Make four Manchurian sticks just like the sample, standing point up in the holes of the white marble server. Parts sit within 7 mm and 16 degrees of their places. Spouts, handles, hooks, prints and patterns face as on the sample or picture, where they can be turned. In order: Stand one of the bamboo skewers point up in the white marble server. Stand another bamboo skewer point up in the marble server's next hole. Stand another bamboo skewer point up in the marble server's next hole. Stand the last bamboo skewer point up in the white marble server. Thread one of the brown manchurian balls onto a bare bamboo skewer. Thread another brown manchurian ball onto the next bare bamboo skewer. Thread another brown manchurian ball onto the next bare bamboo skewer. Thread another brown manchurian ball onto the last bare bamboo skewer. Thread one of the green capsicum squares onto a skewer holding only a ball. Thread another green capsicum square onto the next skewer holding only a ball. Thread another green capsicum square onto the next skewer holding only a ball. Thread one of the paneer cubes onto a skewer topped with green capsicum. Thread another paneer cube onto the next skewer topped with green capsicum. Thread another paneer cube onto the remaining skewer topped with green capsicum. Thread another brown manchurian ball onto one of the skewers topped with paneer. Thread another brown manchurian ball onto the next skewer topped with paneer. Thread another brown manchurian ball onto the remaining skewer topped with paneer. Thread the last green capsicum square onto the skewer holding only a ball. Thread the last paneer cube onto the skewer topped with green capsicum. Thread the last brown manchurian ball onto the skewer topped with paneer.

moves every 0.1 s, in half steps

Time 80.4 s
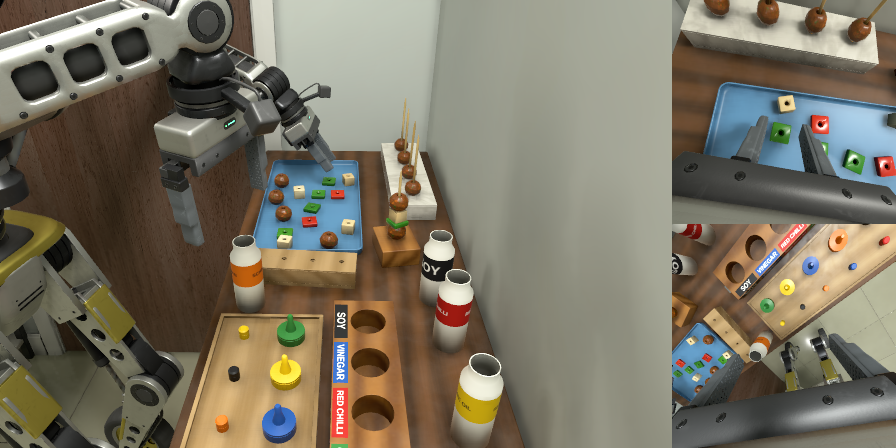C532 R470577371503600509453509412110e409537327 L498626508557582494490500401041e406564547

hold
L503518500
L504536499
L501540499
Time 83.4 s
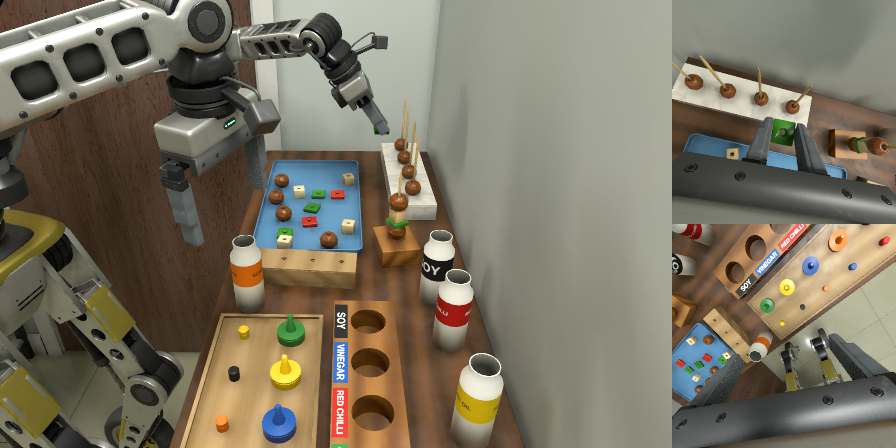C532 R470577371504600509453509412110e409537327 L526594484557582503505500400028e437565527

L547454460500486500500
L532468473500492497500
L514486488
hold
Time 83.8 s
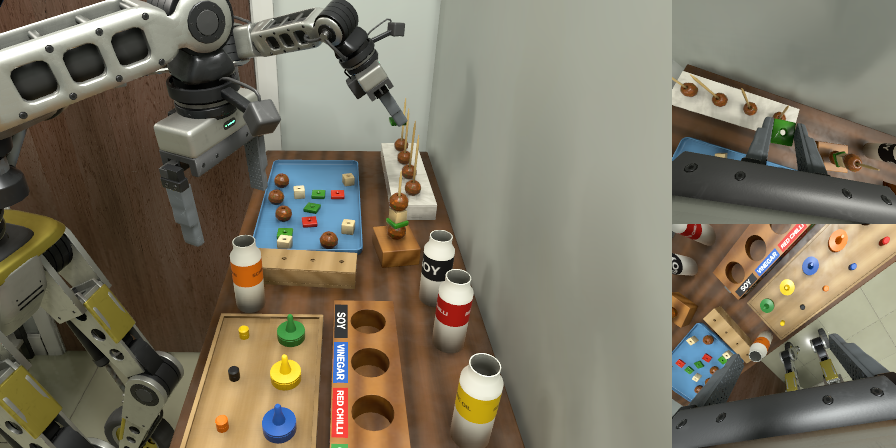C532 R470577371504600509453509412110e409537327 L532589480557582506510500401028e444562517

L500500500500500500500
L500502500
hold
hold
L530500501
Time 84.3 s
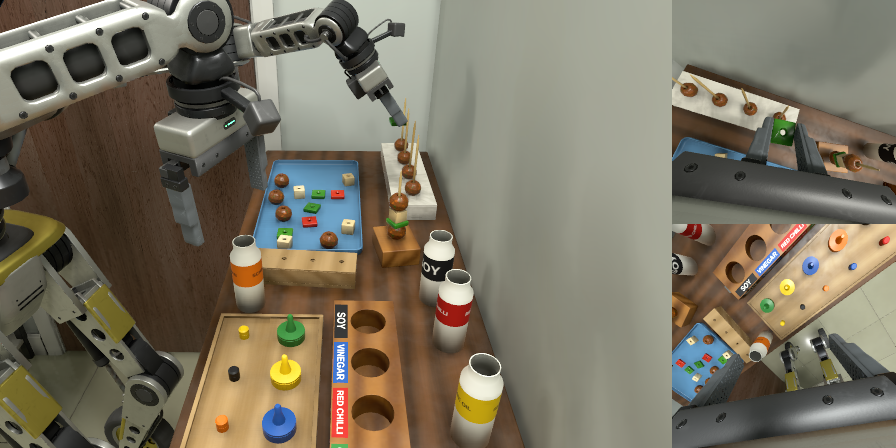C532 R470577371504600509453509412110e409537327 L532589480557582506510500401028e444562517

L558504501
L554516499
L534530499
L517532500
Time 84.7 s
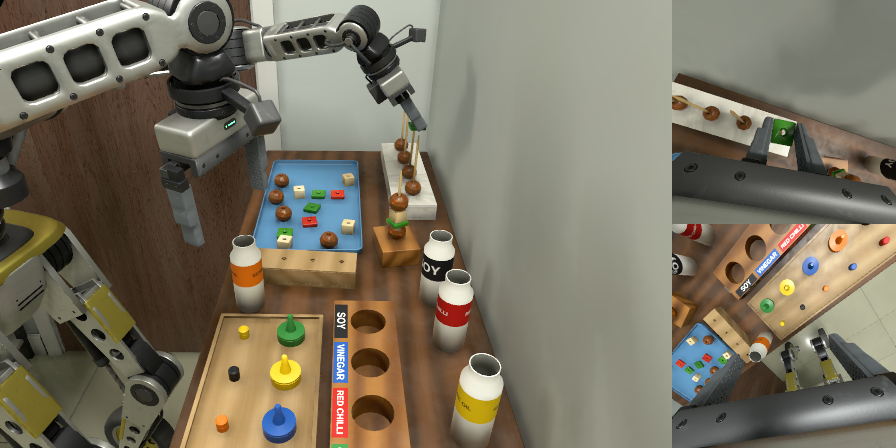C532 R470577371504600509453509412110e409537327 L542592480557582506510500401028e448563509

L506528500
L500524500
L499524501
L499530501
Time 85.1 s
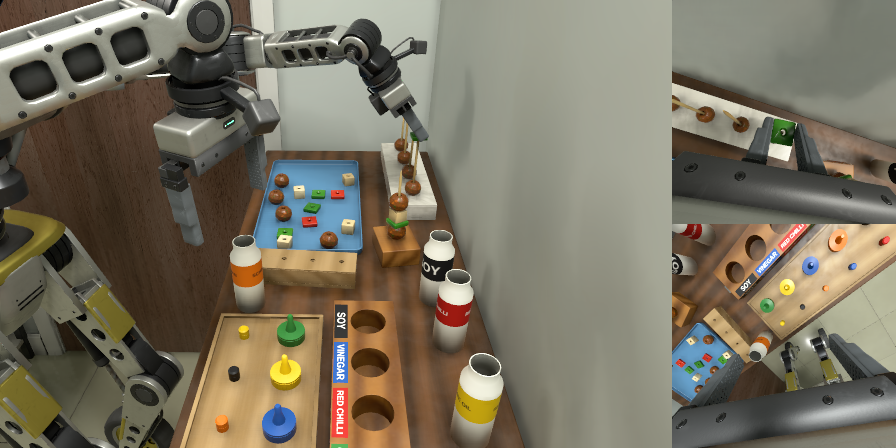C532 R469576371504600509453509412110e409537327 L543597480558581506510500401028e448565509

L499542504
L499550507
L499552507
L499554504
